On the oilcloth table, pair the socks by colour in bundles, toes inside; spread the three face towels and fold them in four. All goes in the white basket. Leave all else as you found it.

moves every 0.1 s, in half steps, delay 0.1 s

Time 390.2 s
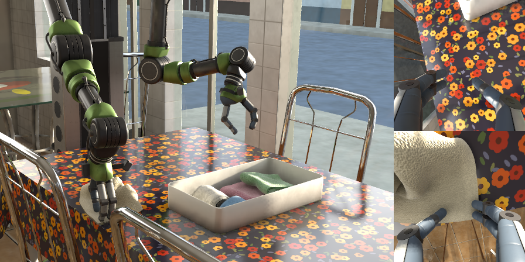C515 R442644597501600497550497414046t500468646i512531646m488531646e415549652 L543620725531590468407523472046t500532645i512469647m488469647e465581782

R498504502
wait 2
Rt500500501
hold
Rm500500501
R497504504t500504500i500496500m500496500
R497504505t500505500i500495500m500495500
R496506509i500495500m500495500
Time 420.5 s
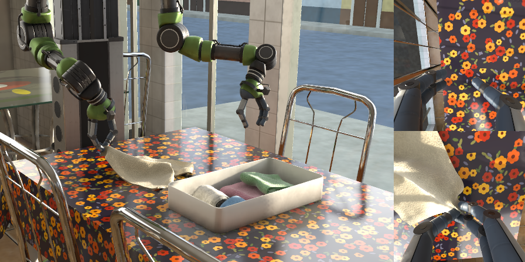C515 R430625680500600500420500440000t500493644i512506646m488496644e367547737 L553620742508599489415501447046t500532645i512469647m488469647e481550776

R496500501
hold
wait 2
L478500495502500500500
L457500489504500503500
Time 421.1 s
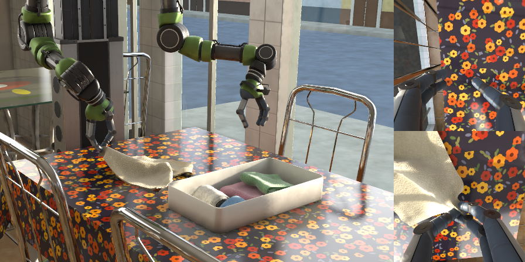C515 R429625680499600500419500441000t500493644i512506646m488496644e367547738 L553620742508599489415501447046t500532645i512469647m488469647e481550776

L427500478507500504500
L408500472509498506500
L392502469509498506500
L388504468509498506500
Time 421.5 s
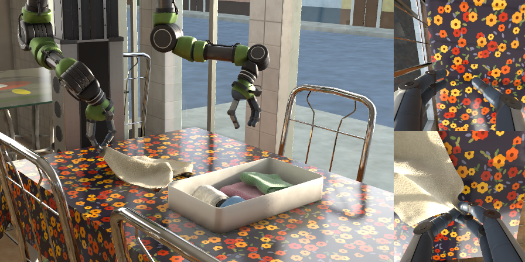C515 R429625680499600500419499441000t500493644i512506646m488496644e367547738 L543620739506600493415501447046t500532645i512469647m488469647e474551778

L388504468507498506500
L390506471507498506500
L390506471505498505500
L389508473503496505500
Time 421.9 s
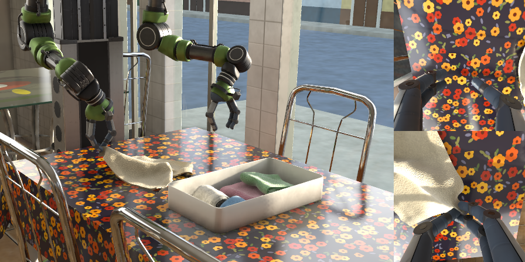C515 R429625680499600500419500441000t500493644i512506646m488496644e367547738 L524621733503600498416501445046t500532645i512469647m488469647e462550784

L389508473501496504500
L389510473500494502500
L390510471500492502500
L389512473500490502500
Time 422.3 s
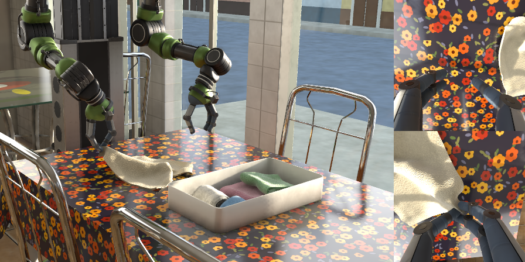C515 R429625680499600500419500441000t500493644i512506646m488496644e367547738 L502623727501600501418501443046t500532645i512469647m488469647e456547797

L389514473498486502500
L389516473498484502500
L389518473498480502500
L391522475498478502500
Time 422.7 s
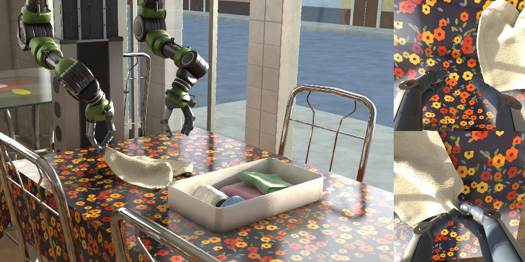C515 R429625680500600500419500441000t500493644i512506646m488496644e367547738 L485625723501600501422501437046t500532645i512469647m488469647e459545806

L391526475498476502500
L394530478498474502500
L402534479498474500500
L414540482498474500500
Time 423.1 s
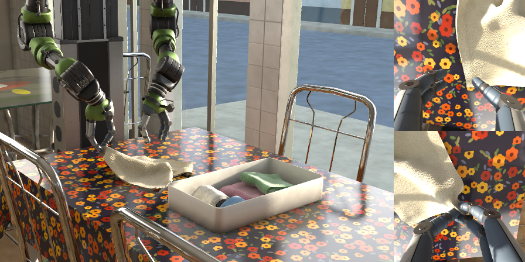C515 R429625680500600500419500441000t500493644i512506646m488496644e367547738 L466629719501600501431501427046t500532645i512469647m488469647e471544812

L430536485498476502500
L447530489497482504500
L468518495500488502500
hold
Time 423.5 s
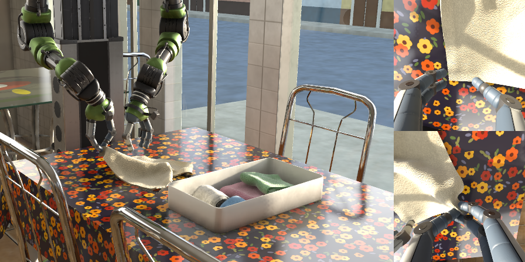C515 R429625680499600500419500441000t500493644i512506646m488496644e367547738 L453636716501600500443501418046t500532645i512469647m488469647e481546807

hold
hold
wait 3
L502500500
L504500501
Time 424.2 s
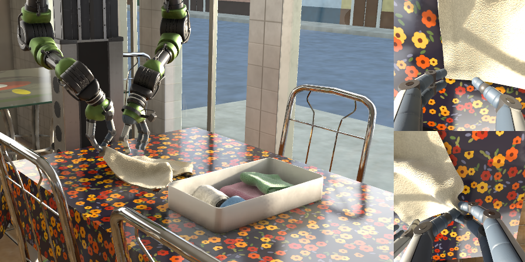C515 R429625680500600500419500441000t500493644i512506646m488496644e367547738 L451637716500600500445501417046t500532645i512469647m488469647e482546806

hold
hold
hold
R498504498500498498500 L500504500
R497510495500496498500 L498508498
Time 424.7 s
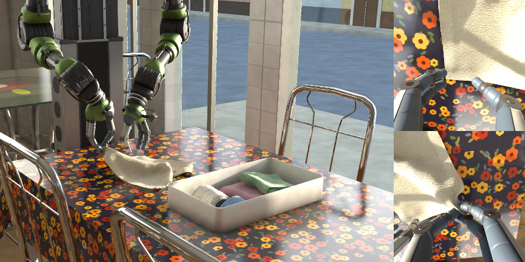C515 R429625680500600500419500441000t500493644i512506646m488496644e367547738 L452637716500600500445501417046t500532645i512469647m488469647e482546806

R493520492500492500500 L498514498
R493524492500490500500 L499518496
R491528492500488500500 L498522498
R491528492500488500500 L498522498498500500500
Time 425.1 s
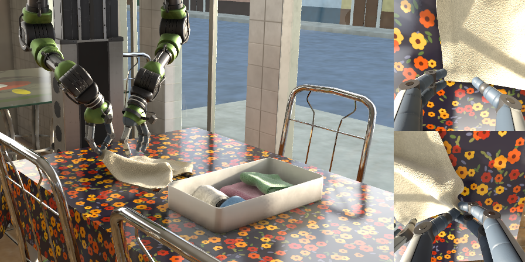C515 R428629679500600500422500437000t500493644i512506646m488496644e370547736 L452640715500600501445501417046t500532645i512469647m488469647e481547805

R493524494500490500500 L498518498
R495516495 L498512498
R496508497
hold
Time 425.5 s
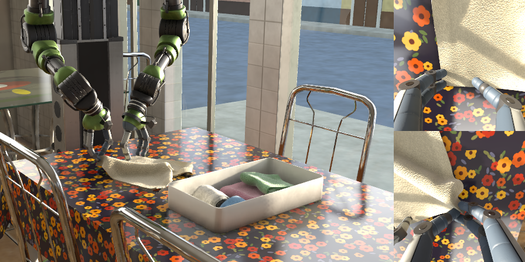C515 R427633678500600500426500433000t500493644i512506646m488496644e371548735 L452642715500600500445500417046t500532645i512469647m488469647e481547804

L500500502
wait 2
R500500502
hold
R502500502
R502500502
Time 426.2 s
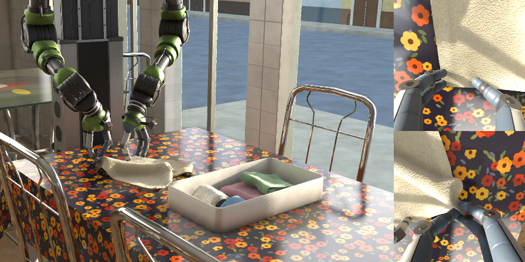C515 R427633678500600500426500433000t500493644i512506646m488496644e371548735 L452643715500600500445500417046t500532645i512469647m488469647e481547803

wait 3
L500500500
L500502500
L500504500
L500506500
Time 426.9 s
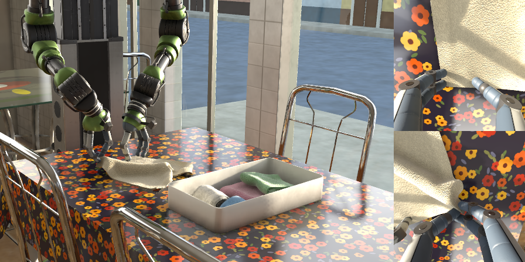C515 R427633678500600500426500433000t500493644i512506646m488496644e371548735 L452643715500600500445500417046t500532645i512469647m488469647e481547803

L500506502
L500506502
L500506502
hold
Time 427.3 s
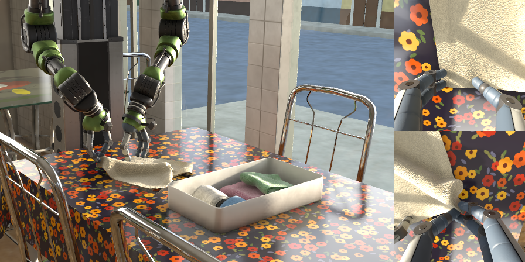C515 R427633678500600500426500433000t500493644i512506646m488496644e371548735 L452644715500600499445500417046t500532645i512469647m488469646e481547803

hold
Lt500495500i500505500m500505500
L498506500
L496504497
L495504495t500495500i500505500m500505500
L495504495i500505500m500505500
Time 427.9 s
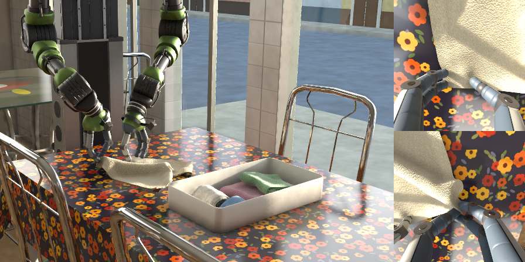C515 R427633678500600500426500433000t500493644i512506646m488496644e371548735 L451644714500600499445500417038t500528645i512472646m488472646e481547802

L495504495t500496500i500505500
Lt500496500i500505500m500505500
Lt500496500i500505500
Lt500496500i500505500m500505500
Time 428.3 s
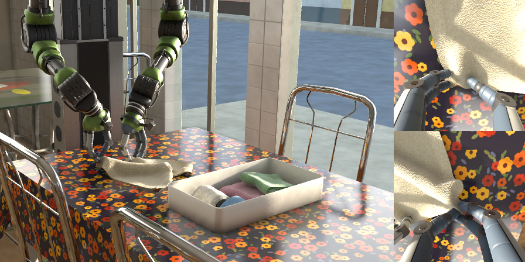C515 R427633678500600500426500433000t500493644i512506646m488496644e371548735 L451644713501600499445500417028t500523645i512477646m488477646e481547801

Lt500496500i500504500m500504500
Lt500496500i500504500m500504500
Lt500496500i500504500m500504500
L500506502t500496500i500504500m500504500
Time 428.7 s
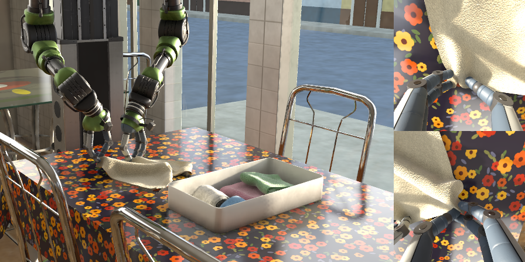C515 R427633678500600500426500433000t500493644i512506646m488496644e371548735 L451644713500600499445500417020t500519645i512482646m488481646e481548801

Lt500496500i500504500m500504500
L500504502t500496500i500504500m500504500
Lt500496500i500504500m500504500
Lt500496500i500504500m500504500
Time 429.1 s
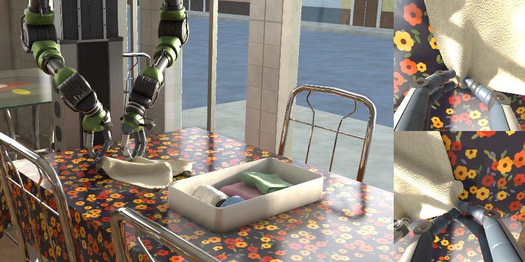C515 R427633678500600500426500433000t500493644i512506646m488496644e371548735 L451644713500600499445500417013t500516645i512485646m488485646e481548801

Lt500495500i500505500m500504500
Lt500500499i500505500m500505500
Lt500501500i500506500m500505500
Li500506500m500505500
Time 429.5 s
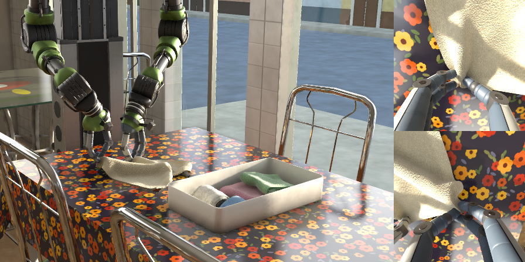C515 R427633678500600500426500433000t500493644i512506646m488496644e371548735 L451643713500600499445500417010t500515646i512488647m488489647e481548801

Li500504499m500506500
Li500501499m500506500
Lm500507499
Lm500507499
Lt500493497i500506498m500507497
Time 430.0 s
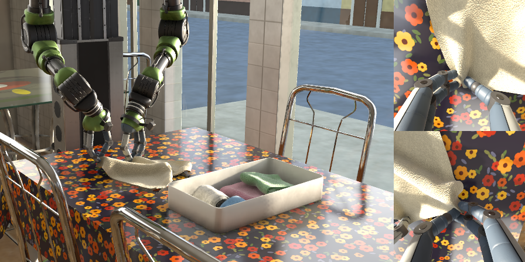C515 R427633678500600500426500433000t500493644i512506646m488496644e371548735 L451643713501600499445500417008t500516646i512489647m488493648e481547801

Lt500483492i500514494m500514493
Lt500474486i500521490m500520488
Lt500473486i500521490m500521488
hold
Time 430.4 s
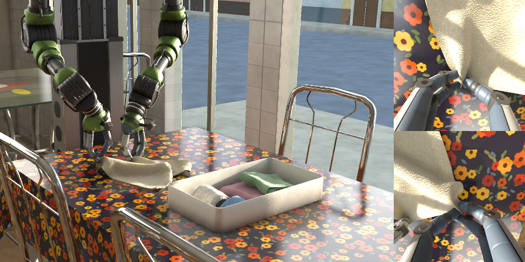C515 R427633678500600500426500433000t500493644i512506646m488496644e371548735 L451644713500600499445500417003t500514644i512492645m488496646e481548801

Lm500520489
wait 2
R500496500498498500500 L502488502502502500500
R502490500 L506472501502506500500
R504478499 L513450499502510502500
R509470498 L520436492502512502500
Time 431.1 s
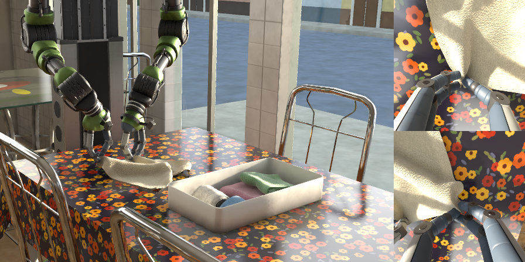C515 R427633678500600500426500432000t500493644i512506646m488496644e371548735 L451642713500600500443500417001t500514644i512495644m488496647e481547802

R516460493 L529428488500514500500
R520456490500502500500 L537428481500514500500
R528450485500504500500 L542432476500514500500
R532448482500506500500 L547438471500514500500
